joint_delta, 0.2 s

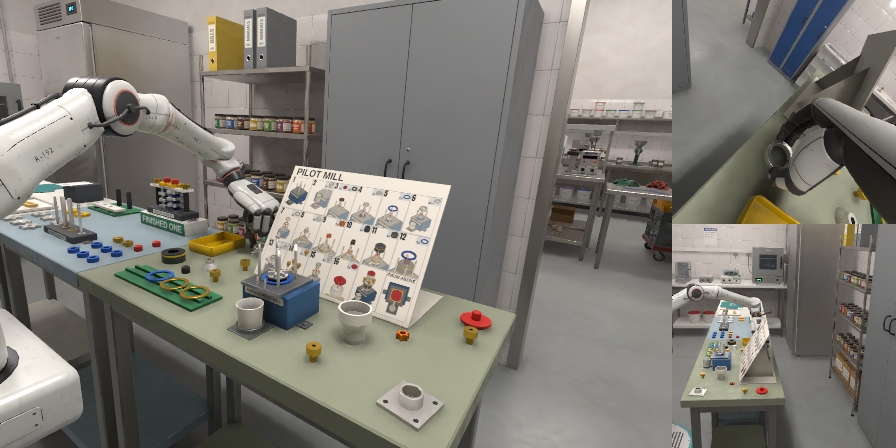R joints -23 56 54 -66 94 84, 780 150 26, 4 0 -100, 21 -98 1, 52, tips 22 29 176, 34 101 178, 9 102 177, -14 58 81, -31 59 73. Torso joints 514. Base. Camera 3 -631 371, 80 55 -25, 57 -82 5

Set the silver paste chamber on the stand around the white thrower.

R494446571504491523485t502522495i499489498m500489497r500502499l500500499 B500500500
